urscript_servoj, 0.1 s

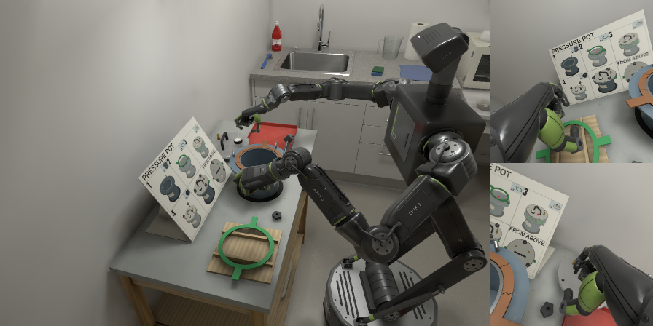R joints 63 52 -57 90 48 -57 56, 640 -278 161, 25 26 -93, 95 -23 19, 24, tips 16 19 106, 17 73 107, 6 43 74, -10 40 66, -21 39 59. L joints 58 37 -38 100 46 -77 43, 600 167 213, 16 -28 -95, -98 2 -18, 24, tips 16 -19 107, 17 -73 107, 6 -43 74, -10 -40 66, -21 -39 60. Torso joints 454. Base. Camera 542 983 910, 7 -81 -59, -100 -5 -5
servoj([1.1078, 0.9002, -0.9918, 1.5795, 0.8440, -0.9879, 0.9769]) # right
rq_move(191) # right
set_thumb([0.016, 0.019, 0.106]) # right
set_index([0.017, 0.073, 0.107]) # right
set_middle([0.006, 0.043, 0.074]) # right
set_ring([-0.010, 0.040, 0.066]) # right
set_little([-0.021, 0.039, 0.059]) # right
servoj([1.0089, 0.6443, -0.6617, 1.7411, 0.8045, -1.3380, 0.7561]) # left
rq_move(190) # left
set_thumb([0.016, -0.019, 0.107]) # left
set_index([0.017, -0.073, 0.107]) # left
set_middle([0.006, -0.043, 0.074]) # left
set_ring([-0.010, -0.040, 0.066]) # left
set_little([-0.021, -0.039, 0.060]) # left
set_torso([0.454])
set_base([0.000, 0.000, 0.0000])

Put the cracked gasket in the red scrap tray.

servoj([1.1072, 0.9197, -0.9628, 1.6724, 0.9298, -1.0559, 1.0336]) # right
rq_move(187) # right
set_thumb([0.016, 0.018, 0.107]) # right
set_index([0.016, 0.075, 0.108]) # right
set_ring([-0.010, 0.040, 0.067]) # right
servoj([1.0478, 0.5390, -0.6945, 1.6604, 0.8556, -1.3337, 0.7660]) # left
rq_move(207) # left
set_thumb([0.016, -0.021, 0.106]) # left
set_index([0.017, -0.071, 0.106]) # left
set_ring([-0.010, -0.040, 0.065]) # left
set_little([-0.021, -0.039, 0.059]) # left
set_base([0.000, 0.000, -0.0003])
